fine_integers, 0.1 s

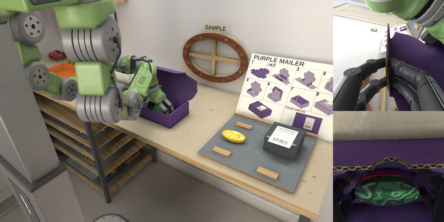R 517 1 22, 26 1 -97, -1 100 1, 108, tips 18 -62 147, 18 62 147, -18 62 147, -18 -62 147. L 567 83 233, 42 -90 -7, -18 0 -98, 0, tips 19 4 146, 18 -8 146, -18 -4 146, -18 8 146. Base. Camera -288 -741 682, 65 56 -51, 63 -78 -7
51725,86,2183,-101,28779,90,10848,1840,-6215,14665,1842,6234,14682,-1842,6206,14676,-1842,-6208,14664,56721,8340,23281,-6465,20816,-20053,0,1869,422,14566,1842,-801,14622,-1842,-447,14558,-1842,797,14596,0,0,0

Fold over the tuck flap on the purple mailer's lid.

51557,18,1098,-56,28823,27,10561,1851,-5937,14726,1842,6238,14757,-1842,6244,14668,-1842,-6246,14656,56651,8479,22087,-3046,19021,-19498,0,1831,-2113,12939,1842,2953,12033,-1842,2866,12240,-1842,-2730,12172,-10,2,-1
